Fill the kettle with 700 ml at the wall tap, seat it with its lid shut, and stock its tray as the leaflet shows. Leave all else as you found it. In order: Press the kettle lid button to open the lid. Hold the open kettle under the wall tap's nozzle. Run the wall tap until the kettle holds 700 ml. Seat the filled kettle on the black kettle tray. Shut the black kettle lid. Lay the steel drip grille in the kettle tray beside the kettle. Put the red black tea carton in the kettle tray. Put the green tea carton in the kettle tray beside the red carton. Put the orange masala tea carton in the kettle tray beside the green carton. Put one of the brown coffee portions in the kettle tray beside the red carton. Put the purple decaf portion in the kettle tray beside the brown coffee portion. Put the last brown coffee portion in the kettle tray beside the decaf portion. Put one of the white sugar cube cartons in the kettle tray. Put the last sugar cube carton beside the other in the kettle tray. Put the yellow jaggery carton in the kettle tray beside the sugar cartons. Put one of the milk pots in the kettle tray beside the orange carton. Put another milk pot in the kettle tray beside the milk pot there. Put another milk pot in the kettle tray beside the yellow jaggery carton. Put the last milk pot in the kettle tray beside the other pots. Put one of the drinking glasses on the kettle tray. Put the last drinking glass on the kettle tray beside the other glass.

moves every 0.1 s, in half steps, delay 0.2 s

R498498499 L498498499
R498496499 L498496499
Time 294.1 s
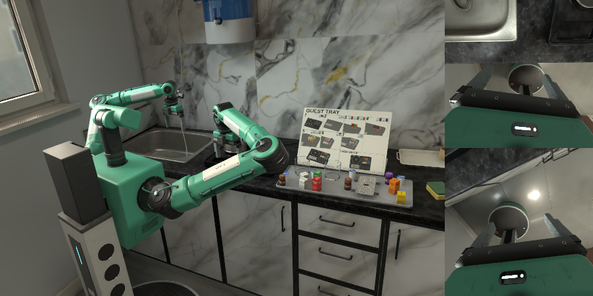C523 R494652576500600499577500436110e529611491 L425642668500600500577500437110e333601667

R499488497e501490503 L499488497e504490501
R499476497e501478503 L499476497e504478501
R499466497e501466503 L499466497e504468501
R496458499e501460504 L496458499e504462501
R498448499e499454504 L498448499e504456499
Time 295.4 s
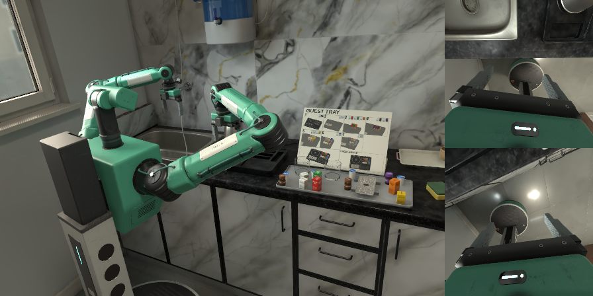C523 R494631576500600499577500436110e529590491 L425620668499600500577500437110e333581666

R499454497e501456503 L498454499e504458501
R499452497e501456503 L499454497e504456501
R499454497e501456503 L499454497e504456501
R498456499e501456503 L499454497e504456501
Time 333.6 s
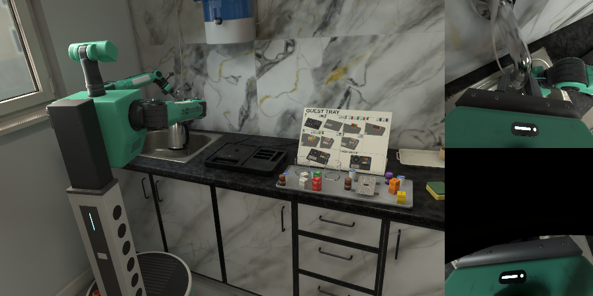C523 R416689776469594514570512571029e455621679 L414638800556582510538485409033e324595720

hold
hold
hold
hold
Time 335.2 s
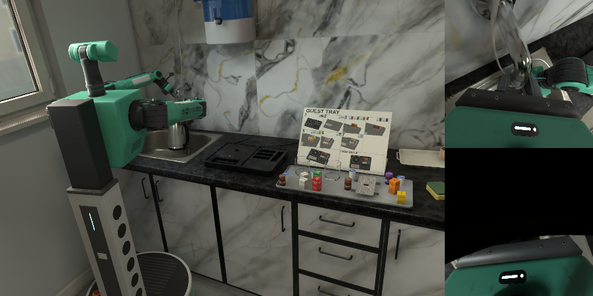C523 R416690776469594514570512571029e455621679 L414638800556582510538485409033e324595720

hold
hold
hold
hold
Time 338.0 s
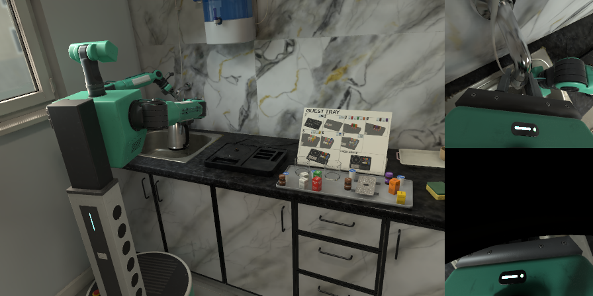C523 R416690776470594514570512571029e455621679 L414638800556582510538485409033e324595720

hold
hold
hold
hold
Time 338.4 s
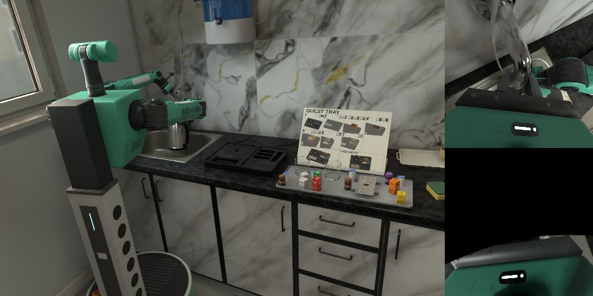C523 R416690776470594514570512571029e455621679 L414638800556582510538485409033e324595720

hold
hold
hold
hold
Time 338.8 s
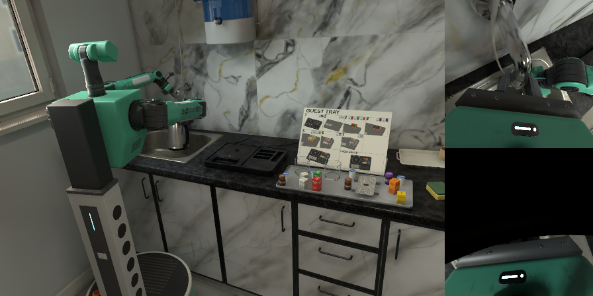C523 R416690776470594514570512571029e455621679 L414638800556582510538485409033e324595720

hold
hold
hold
hold
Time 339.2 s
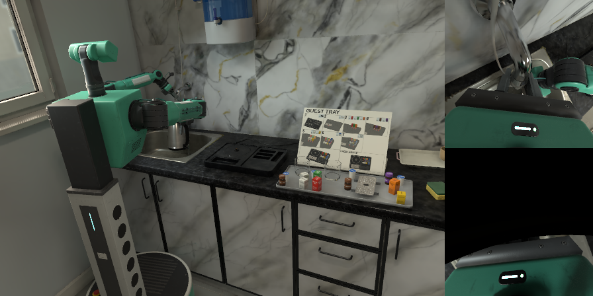C523 R416690776470594514570512571029e455621679 L414638800556582510538485409033e324595720

hold
hold
hold
hold
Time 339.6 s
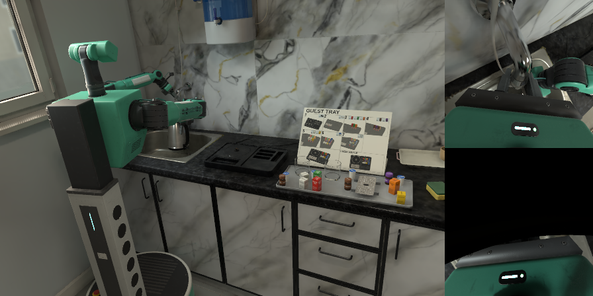C523 R416690776470594514570512571029e455621679 L414638800556582510538485409033e324595720

hold
hold
hold
hold
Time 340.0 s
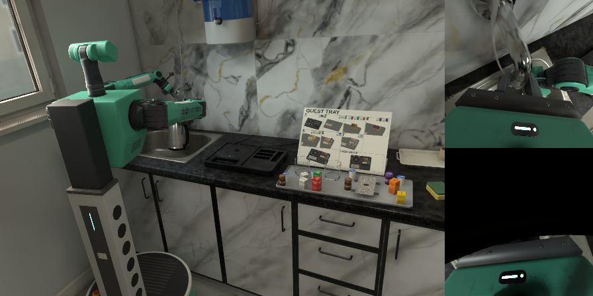C523 R416690776470594514570512571029e455621679 L414638800556582510538485409033e324595720

hold
hold
hold
hold
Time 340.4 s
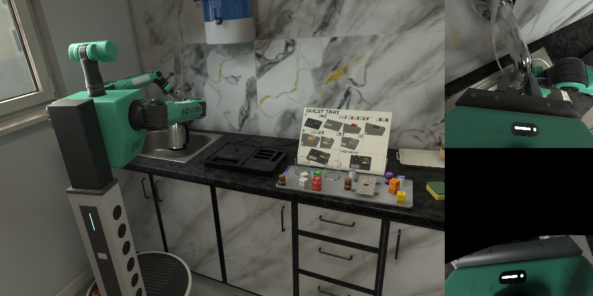C523 R416690776470594514570512571029e455621679 L414638800556582510538485409033e324595720

hold
hold
hold
hold
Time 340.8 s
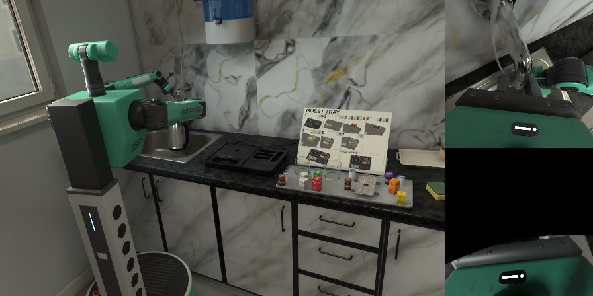C523 R416690776470594514570512571029e455621679 L414638800556582510538485409033e324595720

hold
hold
hold
hold
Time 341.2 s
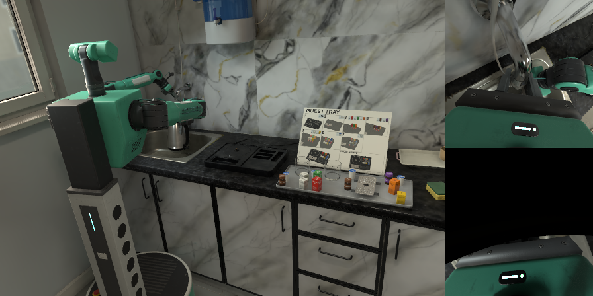C523 R416690776470594514570512571029e455621679 L414638800556582510538485409033e324595720

L493494502502498501500
L493492502503492503500
L492494504507484505500
L492494504510476508500
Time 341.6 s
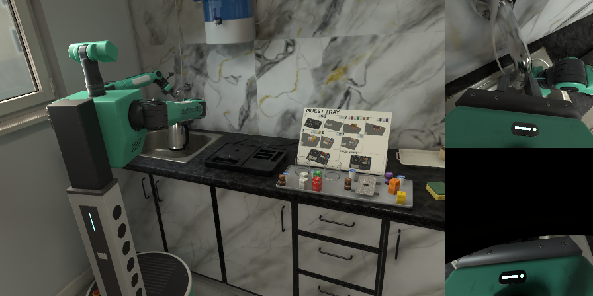C523 R416690776470594514570512571029e455621679 L414638800556582510538485409033e324595720

L490494505512470508500
L490494503514466509500e489472502
L490494503514466509500e496468499
L490494503514466509500
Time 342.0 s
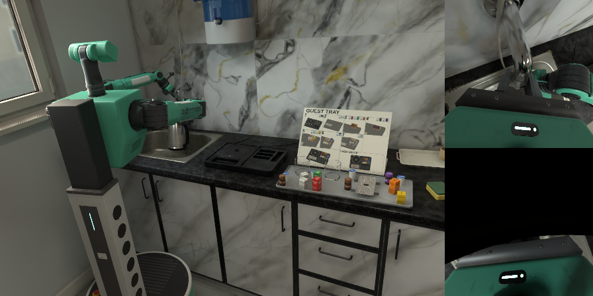C523 R415690776470594514570512571029e454620679 L413638800550584522552492415033e320592721

L490494503513466511500
L490496503513466511500
L491496501513464511500
L491496501513466511500
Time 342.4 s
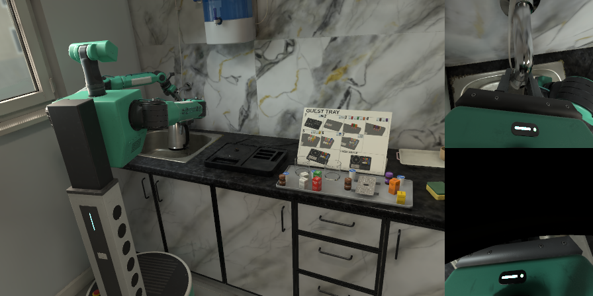C523 R416690776470594514570512571029e454620679 L412638801539584538568501427033e319585720

L491498501511466510500
L490498499510466512500
L490498499510468512500e557496482
L492498499509474510500e551500482
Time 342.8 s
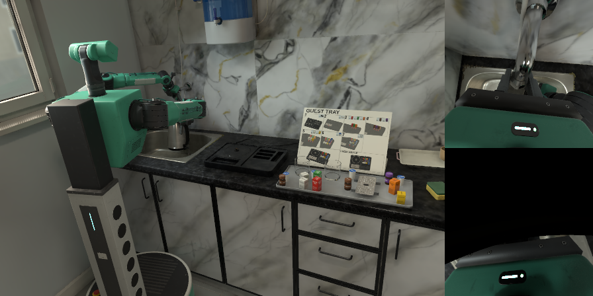C523 R416690776470594513570512571029e454620679 L412637802522582553584512447033e324581718

L492498497508480507500
hold
L494498498504494501500
hold
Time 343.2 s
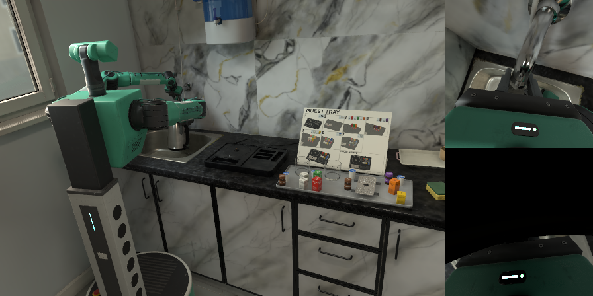C523 R416690776470594513570512571029e454620679 L411637803504579561592521467033e332578715

hold
L495498496501498503523
hold
hold
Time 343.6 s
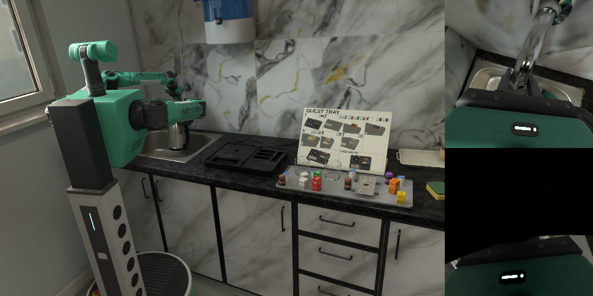C523 R416690776470594514570512571029e455620679 L411637803503579562592521468033e333578715

hold
hold
R502486488 L498488489501502498500
R507484475507500505500e534498489 L495480483499506497500
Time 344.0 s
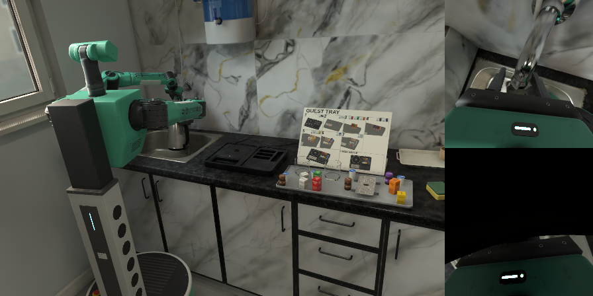C523 R415690777470594513570512571029e454620679 L410637803502579562592522469056e333578715

R513480458e559494477 L494470476497512497500
R517476447508500503500e573494469 L494464470496516494500
R522472438509500503500e580498461 L492460463494516494500
R524466439509500503500e576492459 L488458462493516495500
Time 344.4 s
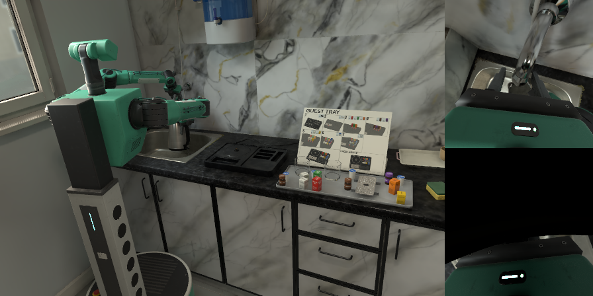C523 R417689772470594515570511571029e462619676 L410634801505579561591521465056e329575716

R525462437509500503500e570488459 L484462456495512496500
R527462437508498503500e567488456 L480470455497508497500
R530446441509500503500e566480453 L478472454
R534436442509500503500e562480450 L477478451500502500500
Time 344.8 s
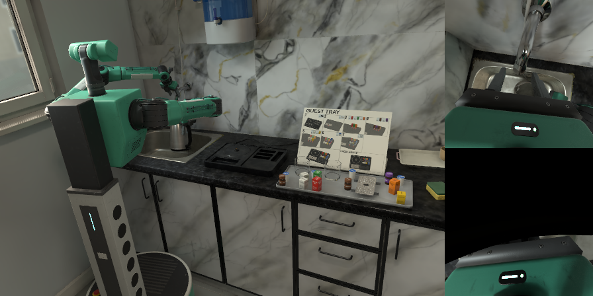C523 R422685760472594518570508571029e478616667 L408627793514581556588516455056e318569717

R537426443509500503500e559472449 L475476451
R539424444509502503500e554468449 L473480450
R541426445508506503500 L475480451
R543430445508512503500 L476480453
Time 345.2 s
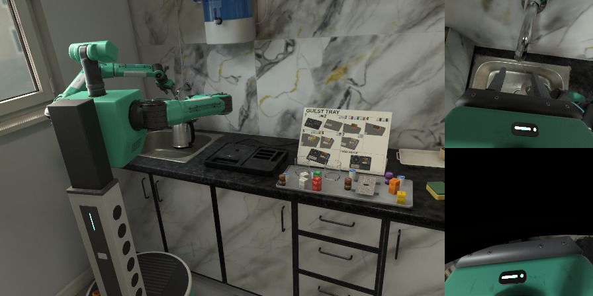C523 R430675748473594520569505572029e492610656 L404622784516581556587515453056e309563716

R544436443508520503500 L481484464
R546442444508530503500 L486488474e491490497
R544452448508534503500 L491492484e499494497
R541460451505536504500
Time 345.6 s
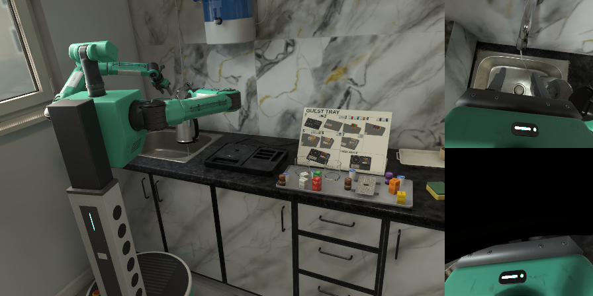C523 R439663736476594525576502566029e502604644 L399619776516581556587515453056e303558715

R537468456505538504500
R536472460505538504500
R532476463508538503500
R531478462506538502500e516490461
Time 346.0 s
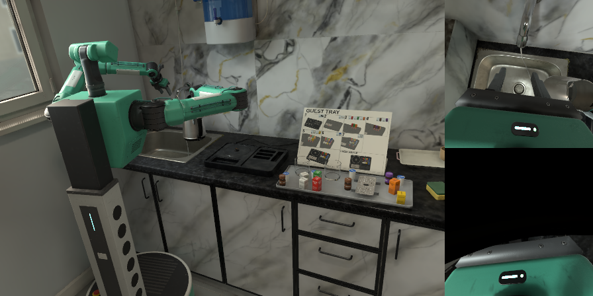C523 R448656726484594531590501543029e509600632 L399618774516581556587515453056e302557714

R528480463506538502500
R527482465505538504500
R527484467508538503500
R529484468506538502500
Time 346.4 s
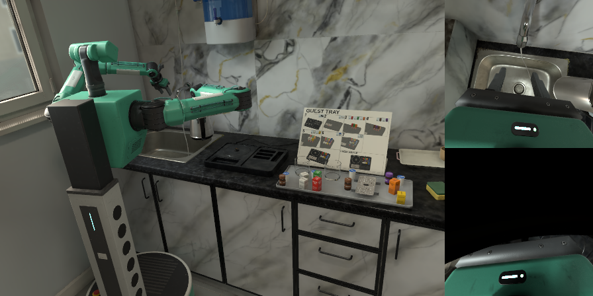C523 R455654718494594534599500515029e513598624 L399618774516581556587515453056e302557714

R527484467506536500500
R527484467506536500500
R525484466506538500500
R527484465506538500500
